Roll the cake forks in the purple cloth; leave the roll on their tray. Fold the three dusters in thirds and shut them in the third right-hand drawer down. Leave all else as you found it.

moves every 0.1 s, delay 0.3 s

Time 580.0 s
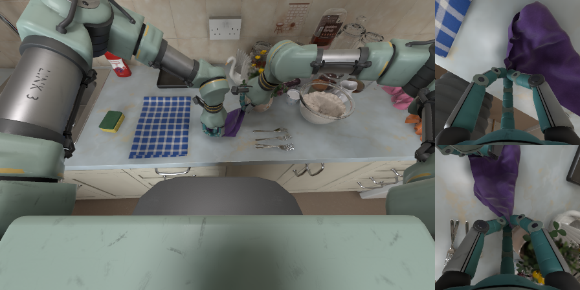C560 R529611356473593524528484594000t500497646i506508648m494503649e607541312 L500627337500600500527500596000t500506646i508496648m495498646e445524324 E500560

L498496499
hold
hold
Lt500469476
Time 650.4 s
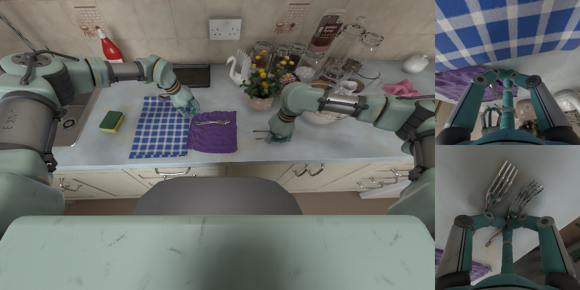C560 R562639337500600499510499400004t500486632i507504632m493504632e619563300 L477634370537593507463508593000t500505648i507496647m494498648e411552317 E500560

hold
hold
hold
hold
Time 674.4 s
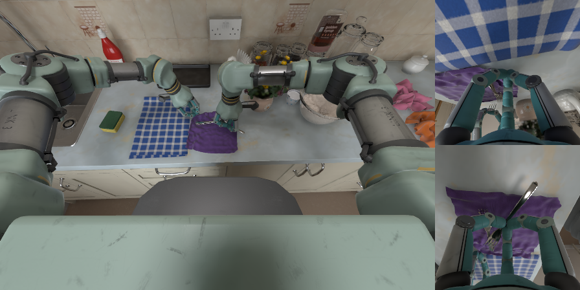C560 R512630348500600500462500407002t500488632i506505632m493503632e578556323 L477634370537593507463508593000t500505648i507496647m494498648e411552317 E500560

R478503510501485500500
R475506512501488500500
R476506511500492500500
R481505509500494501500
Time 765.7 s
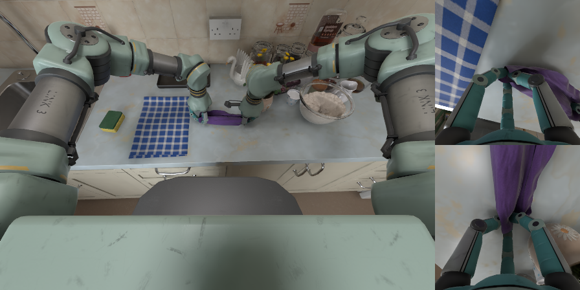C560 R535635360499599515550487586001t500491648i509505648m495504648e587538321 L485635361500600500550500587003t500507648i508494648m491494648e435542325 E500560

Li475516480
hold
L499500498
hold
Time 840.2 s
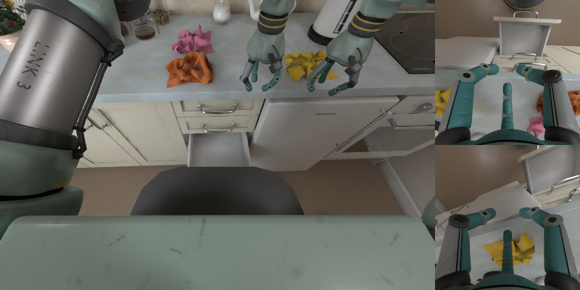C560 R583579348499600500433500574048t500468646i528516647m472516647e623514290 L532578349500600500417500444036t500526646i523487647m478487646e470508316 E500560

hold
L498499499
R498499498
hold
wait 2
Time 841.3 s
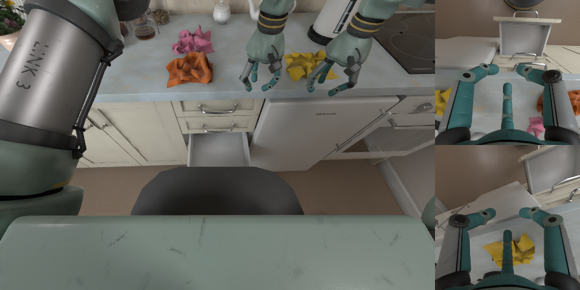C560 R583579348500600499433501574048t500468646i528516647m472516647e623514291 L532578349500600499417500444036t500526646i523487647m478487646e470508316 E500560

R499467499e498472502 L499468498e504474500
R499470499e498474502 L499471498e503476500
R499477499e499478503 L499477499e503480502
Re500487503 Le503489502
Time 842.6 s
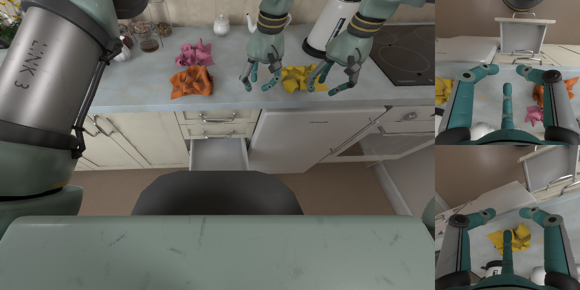C560 R583579348500600499433500574048t500468646i528516647m472516647e623513291 L532578349500600500417500444036t500526646i523487647m478487646e470507316 E500560

B533460505
B538454506
B540452506
B538455506
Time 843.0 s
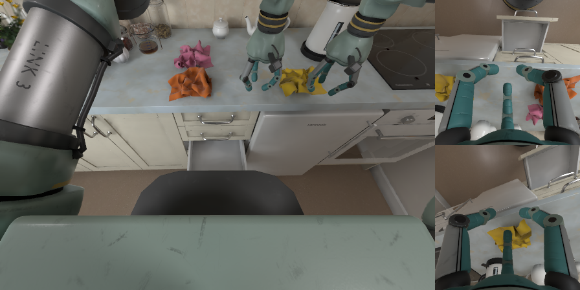C560 R584578349501600500433501574048t500468646i528516647m472516647e627513295 L533577350501600500417501444036t500526646i523487647m478487646e475508320 E500560

B531463505
B522474503
B511486502
hold
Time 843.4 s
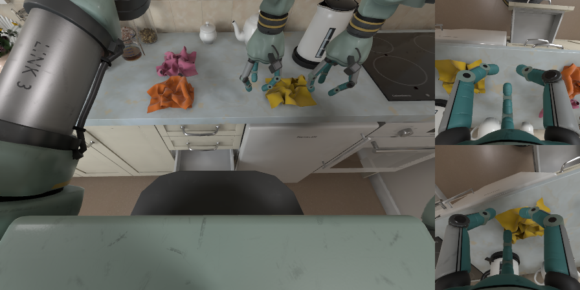C560 R582580348500600499433500574048t500468646i528516647m472516647e621512289 L531579349500600499417499444036t500526646i523487647m478487646e468507314 E500560

hold
hold
hold
hold
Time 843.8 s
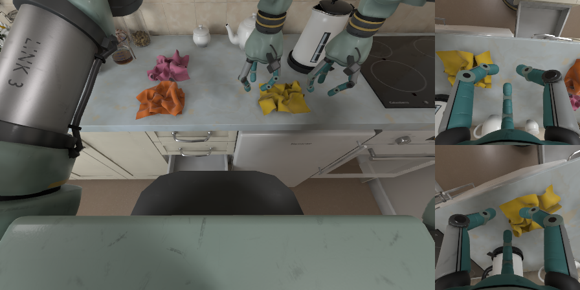C560 R582579347500600499433501574048t500468646i528516647m472516647e622512289 L531578348500600500417500444036t500526646i523487647m478487646e468507315 E500560

hold
hold
hold
L497497497
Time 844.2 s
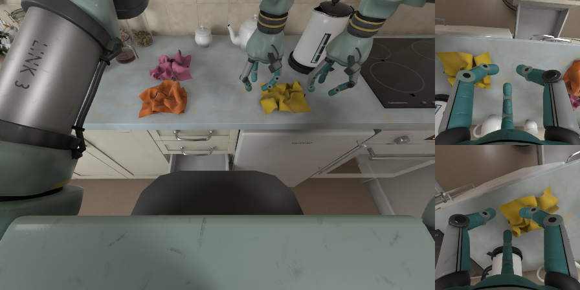C560 R583580348500600499433500574048t500468646i528516647m472516647e623513290 L532578349500600500417500444036t500526646i523487647m478487646e470508316 E500560

hold
hold
R501502501500499500500t500501500i498500500m501499500 L503502500501508500500t500499500i498501500m501501500
R501504503500498501500t500504500i495498500m504497500 L506505501501515499500t500497500i496502499m504502499
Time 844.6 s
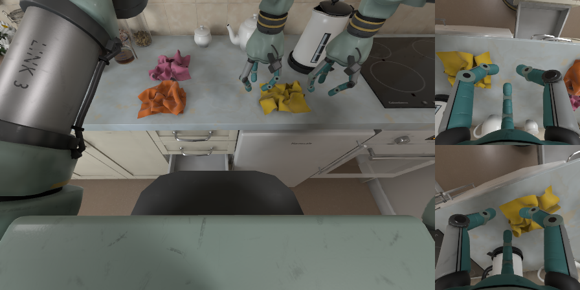C560 R583579348500600500433500574048t500468646i528516647m472516647e623513291 L532578349500600500417500444036t500526646i523487647m478487646e470507316 E500560

R502506504500497501500 L508507501502521499500t500490496i487507494m513507494
R502506504501497501500t500504500i496497500m504498500 L509507501502523499500t500497499i495502498m504502498
R502506504501497501500t500504500i497498500m504498500 L509507501502523499500t500502501i503498502m497498502
R501506503501497501500t500503499i495497498m506497498 L509507501502523499500
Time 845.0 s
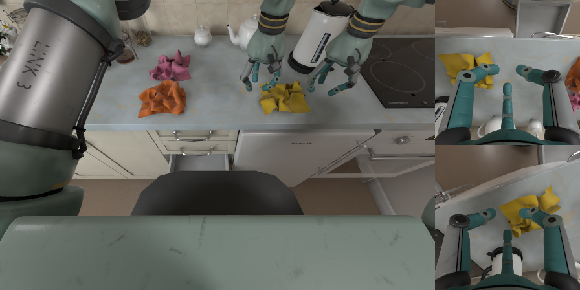C560 R583581349499600499432500573041t500471646i525515647m475514647e623514291 L534579350501600501410501456027t500522645i518490645m482489645e472509316 E500560

R501506503500497501500t500514495i482489491m518489491 L509508502502523499500i505497502
R501506504500497501500t500503499i495497498m504497498 L509508502502523499500
R502506505500497501500t500510497i488493495m512493495 L509508502502523499500
R502507504500497501500t500493503i509506505m491506505 L509507501502523499500
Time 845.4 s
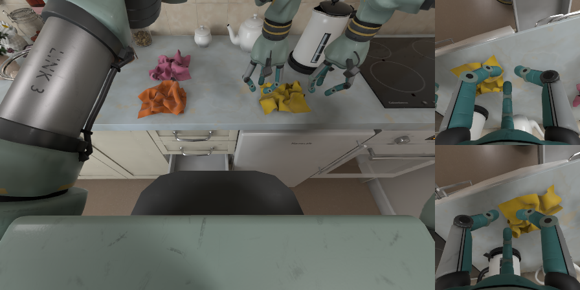C560 R584584351498600500429499570025t500478645i517510644m483510644e623516292 L538582351502600502402503482031t500524646i520488647m480488647e474512316 E500560

R502506504501497501500t500494503 L509507501502523499500
R502506504501497501500 L509507501502523499500
R502506504 L509507501502523499500
R502506504500497500500 L509508501502523498500
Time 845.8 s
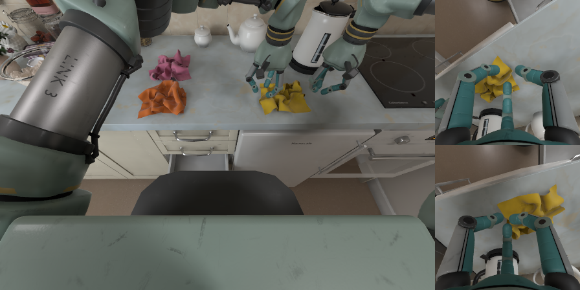C560 R585586353497600500426498568024t500478646i517510645m484510645e624519293 L541586352504600504401504510032t500524646i521488646m479488647e477515317 E500560

R501506504500497501500i501500500 L508508502502523498500
R501506504500497501500 L508508502502522499500
R501507504501497501500 L508507502503522499500
R502507504501497501500 L509508501502522499500
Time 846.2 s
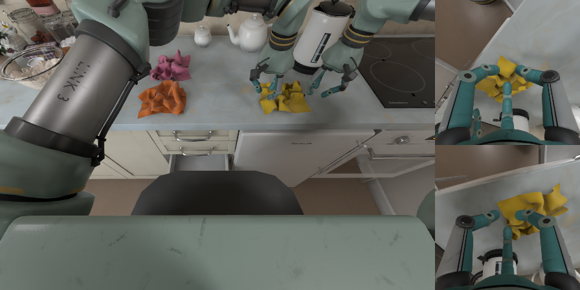C560 R586589355496600500424497565032t500476647i521512647m479512647e623521294 L545588353506600504406504534032t500524646i521488646m479488647e479518317 E500560

R502510503501497500500 L507510501502522499500
R501512502500497500500 L506512501502520500500
R500514501500496499500 L504514502502519501500
R499515501500496499500 L504515502502518501500
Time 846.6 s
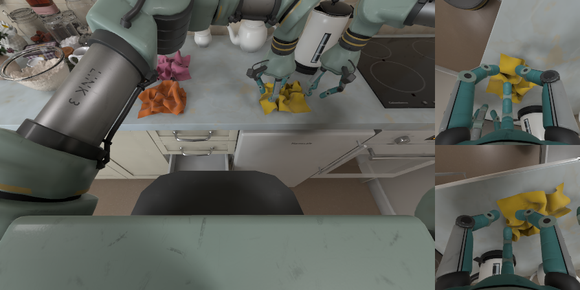C560 R587592356494600500422496563032t500476647i521512647m479512647e624523294 L548592354509600505419504558032t500524646i521488646m479488647e482522317 E500560

R500514502501496499500 L504515502502518501500
R500515501500496499500 L503516501502517500500
R500515501 L502516500501512500500
R499516499500499499500 L500516499
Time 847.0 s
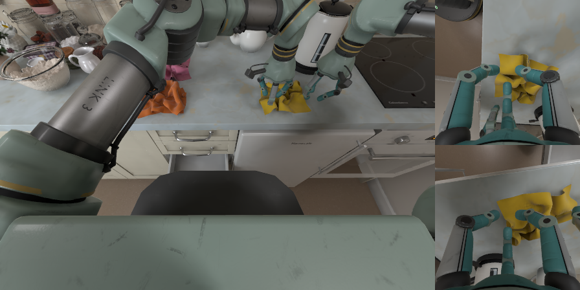C560 R587598357495600500419496559032t500476647i521512647m479512647e623527296 L550597355509600504437502577032t500524646i521488646m479488647e485526317 E500560

R499516499 L499516498
R499517499501500498500 L499515498
R499517499 L499516498
R498515499 L498514498
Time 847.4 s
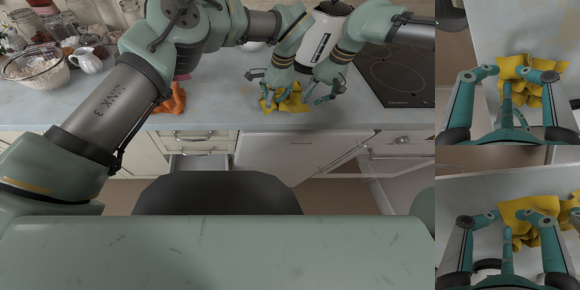C560 R588603358496600500418497557032t500476647i521512647m479512647e623530297 L551603356509600504445501584032t500524646i521488646m479488647e486531317 E500560

R499510498 L498510498
hold
R499500499
hold
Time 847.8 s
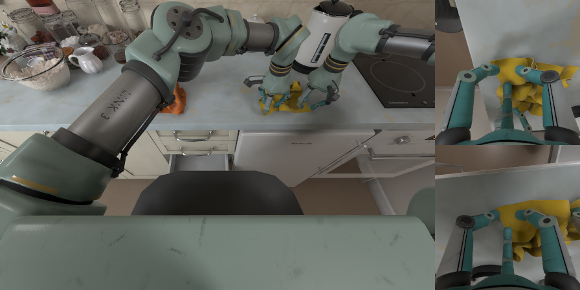C560 R588610358498600500418498557032t500476647i521512647m479512647e623533298 L551609355509600504445501584032t500524646i521488646m479488647e486534317 E500560

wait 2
R499500499 L498500499
R499501498 L498501499
R499502498 L498502499
R499503498 L499502498
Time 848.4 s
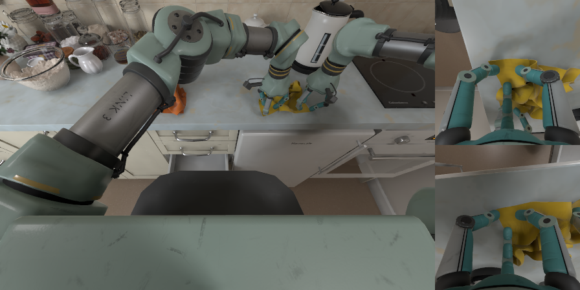C560 R588610358498600500418498557032t500476647i521512647m479512647e623533298 L551609356509600504445501584032t500524646i521488646m479488647e486534317 E500560

Rt500499500m499500500 L499503498
R499502499
R499502499499500500500
Li502499502
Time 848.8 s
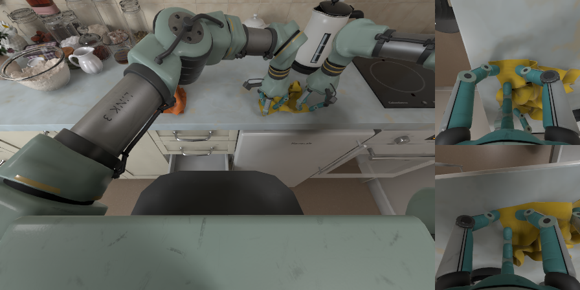C560 R588610358498600501418498557032t500476646i521512646m479512646e623533298 L551610356509600504445501584032t500524646i520488646m479488647e487535318 E500560

Rt500499501
Li503499502
hold
Rt500498501m499500501 Li504499502
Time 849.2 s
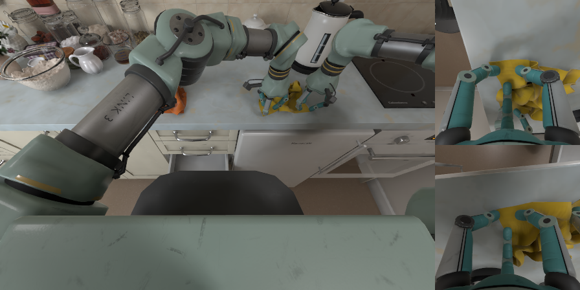C560 R588610359498600500418498557032t500476646i521512646m479512646e622533299 L551610356509600504445502584031t500524646i520488646m479488647e487535318 E500560

Ri501501501
Li504498503
hold
Rt500503501i497498500m503498501 Lt500496500i500501502m504502500
Rt500504500i495497500m504498500 Li497502501m504503500
Rt500505500m505498500 Lt500495500i496502500m505503500
Rt500505500i495497500m505497500 Lt500496500i496502500m505503500
Rt500505500i495497500m504498500 L499501499t500496500i497502501m505503500
R499501498t500504500i495498500m504498500 L499501499t500496500i498502501m505503500
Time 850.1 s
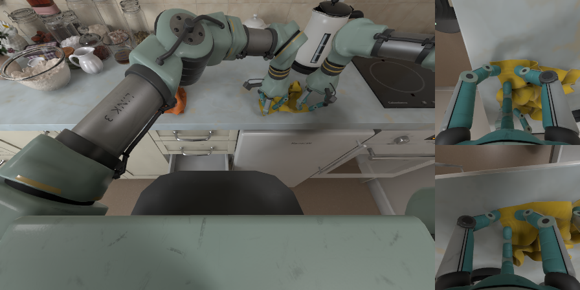C560 R588610359498600500418498557024t500480646i517510647m483510647e622533299 L551610356509600504445502583023t500520646i516491646m483490647e487535318 E500560

Rt500504500i495497500m504498500 Lt500496500i498502501m505503499
Rt500504500i495497500m504498500 L499502499t500496501i497502501m505503500
R500502499t500504500i495497500m504498500 Lt500496501m505503500
Rt500505500i495497500m504497500 Lt500496501i497502501m505503500
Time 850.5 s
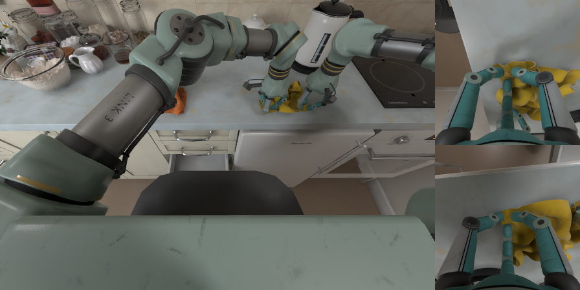C560 R588610358498600500418498557013t500486646i512507647m487507646e622533299 L551610356509600504445501583012t500515646i511493646m488493647e487535318 E500560

Rt500505500i495497500m504497500 Lt500495500i497502501m506503499
R500502498t500505500i495497500m501499500 L499502498t500494500i496503500m507504499
Rt500508496i490494494m510494495 L499502498500500500500t500498499i499501499
Rt500522487i474485480m526485481 Lt500496498i497502498m505503497
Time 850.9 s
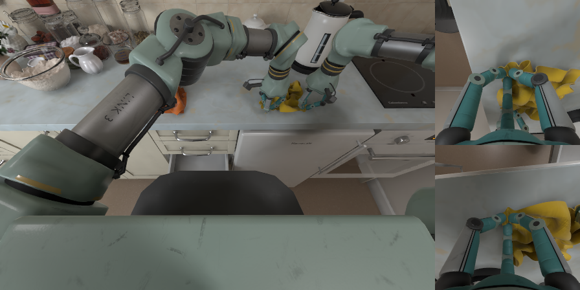C560 R588610359498600500418498557006t500489647i509505647m489506647e623533299 L552610356509599505445501584005t500511647i509495647m491495648e487535318 E500560

R500502499t500532477i462478463m538478465 Lt500483490i481511487m521513485
Rt500535474i461477458m538477460 Lt500471481i468519473m534520469
Rt500534474m537477461 Lt500464472i461523459m541524455
Lt500464473i462523460
